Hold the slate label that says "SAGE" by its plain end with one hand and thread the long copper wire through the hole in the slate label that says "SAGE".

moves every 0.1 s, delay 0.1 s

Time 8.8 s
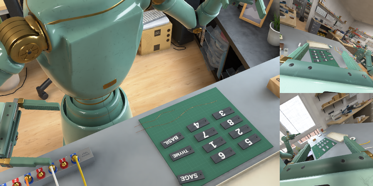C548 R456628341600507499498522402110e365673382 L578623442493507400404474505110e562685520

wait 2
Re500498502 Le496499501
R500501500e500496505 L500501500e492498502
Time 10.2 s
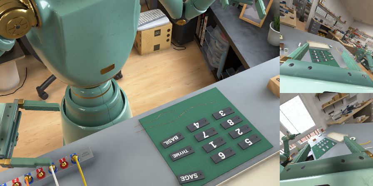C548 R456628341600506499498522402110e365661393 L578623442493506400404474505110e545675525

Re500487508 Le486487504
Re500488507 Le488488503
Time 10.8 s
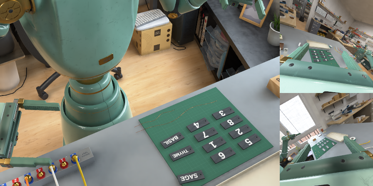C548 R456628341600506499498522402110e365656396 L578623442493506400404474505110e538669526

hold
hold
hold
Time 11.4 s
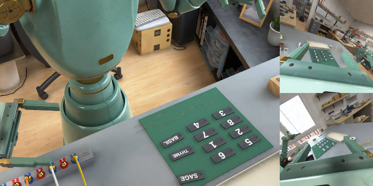C548 R458629341600507500498521402095e365656395 L577624441491507401404474507108e538669526

R525516501498498505460 L471520476503509495460
R530519501498497506467 L466524472503511495460e492502495
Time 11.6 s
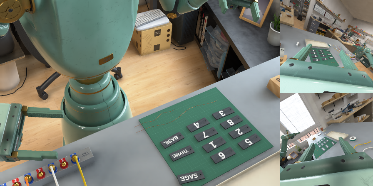C548 R461631341599510501499520402069e367655393 L573627438487509401403476510070e537670526

R532520501497497507500 L463525471504513494460e495502493
R532521501496497508500 L462526470504513494475
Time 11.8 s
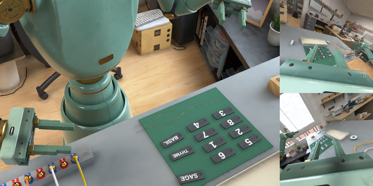C548 R470636341599516503500518402037e369654389 L563633430477512403404481520028e536670524

R532522502496497508500 L462527469504514494500
R532521501497497508500 L463527470504514493500
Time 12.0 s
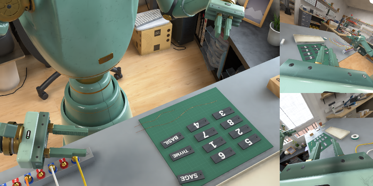C548 R475640341598520505502516401037e372653385 L557637425471515406405484527013e536671523

R533522501497497509500 L463527471505515493500
R532522501496497509500 L464527471505515493500e511501482
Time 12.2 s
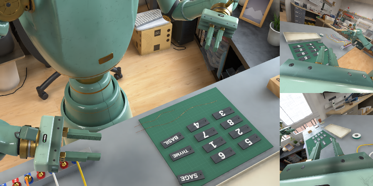C548 R482644341596526507503514401037e377652380 L549643419462519409408488536013e538671520

R532522502496496509500 L463527471505515493500e512501477
R531522501496496509500 L463527471505516492500e513499475
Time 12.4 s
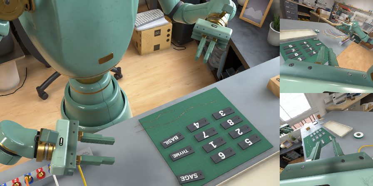C548 R491650342594534509506511401037e382652376 L539650411452526416413492548013e540671516

R531522501496496509500 L465527472505517492500e515497472
R531522502496496510500 L467526473505517492500
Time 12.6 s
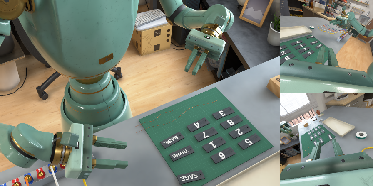C548 R495654341592538510507510401037e388652373 L533654407446530422417494555013e543671510

R531523502496496510500 L469525475505516492500
R530523501495496510500 L471524477505516492500
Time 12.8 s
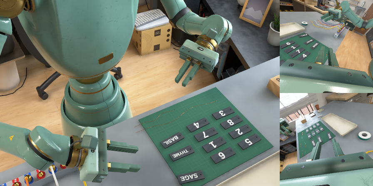C548 R502659342588545512510508401037e394651370 L526660401438536430424497565013e546670503

R530524501495495511500 L472523479505516492500
R529524502495495512500 L474522480505516492500
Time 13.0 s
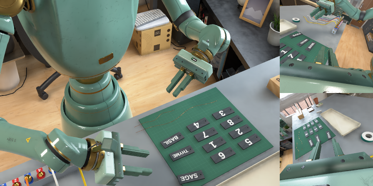C548 R508664342584552513513505401037e402650367 L520665396433542439432499573013e548668496

R527523502495495512500 L476521481505516492500e507491462
R524522501495495512500 L479520482505516492500e505490461
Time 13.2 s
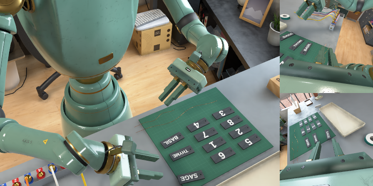C548 R515669342579559515516503401037e409649365 L514670392429547448441500581013e550666488

R521520501495496510500 L481518485505515493500
R517518501496497508500 L484516487504512494500
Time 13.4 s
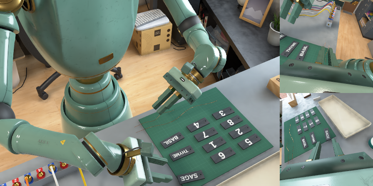C548 R520674342573566516520502402037e416647364 L510674389426553458451500587013e550664480

R514515501 L485515489502507496500
R511512501499500502500 L486513490
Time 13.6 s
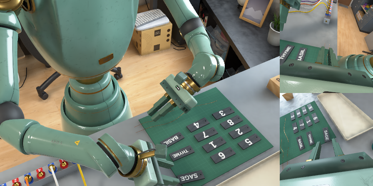C548 R523678342569570516522500402037e420646364 L506678386425557466458500591013e550662475

R506507501 L492508494
hold
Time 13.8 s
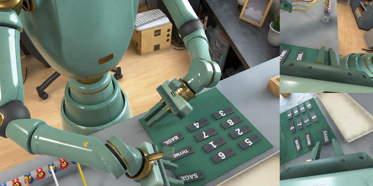C548 R526681342569571515522500402037e422647364 L504681384425558467459500591013e548663474

hold
hold
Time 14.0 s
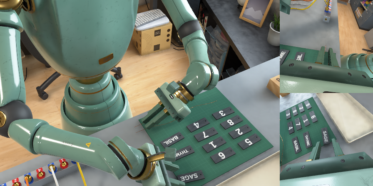C548 R526681342569571515522500402037e422647364 L504681384425558466459500591013e548663474

L499500500
hold
hold
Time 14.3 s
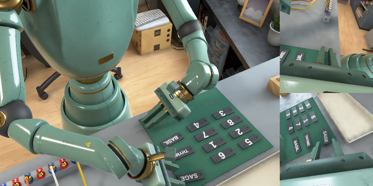C548 R526680342569571515522500402037e422647364 L504681384425558466459500591013e548663474

L500499501
hold
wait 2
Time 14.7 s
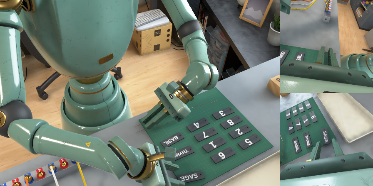C548 R526680342569571515522500402037e422647364 L504681384425558466459500591013e548663474

L496502497
L492505494
L492508493
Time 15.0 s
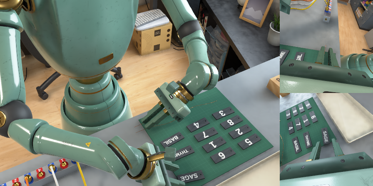C548 R526680342569571515522500402037e422647364 L503682383425557466459500591013e547663473

L494510496
L497506498
